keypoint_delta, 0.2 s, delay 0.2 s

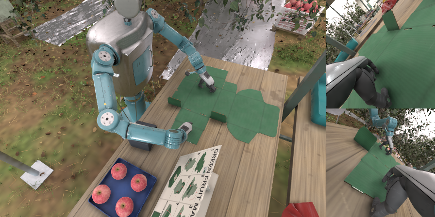R 69 807 460, 10 99 13, 59 -17 79, 32, tips 15 14 108, 16 78 108, 6 43 74. L 231 810 791, 3 100 4, -77 0 63, 30, tips 15 -16 107, 16 -78 107, 6 -44 74. Base. Camera 810, -5 78 63, 100 6 0

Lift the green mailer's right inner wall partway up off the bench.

R509460515509497515491501492t502503498i500500500m500500500 L500511501497500503504500497t502501501i500498501m500500500 B500500500
